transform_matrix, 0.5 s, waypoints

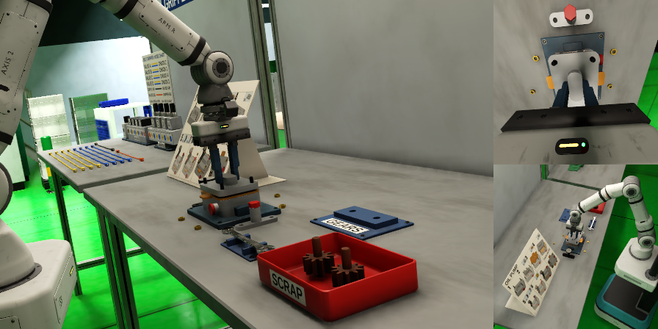R 503 191 83, 0 0 -100, -97 -26 0, 26. Camera 355 -971 301, 16 97 -17, 97 -18 -13
matrix: 0.256 -0.967 -0.002 0.503 -0.967 -0.256 0.002 0.191 -0.003 0.002 -1.000 0.083; gripper: 0.026

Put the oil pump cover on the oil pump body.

matrix: 0.256 -0.967 0.000 0.502 -0.967 -0.256 0.003 0.192 -0.003 0.000 -1.000 0.078; gripper: 0.041
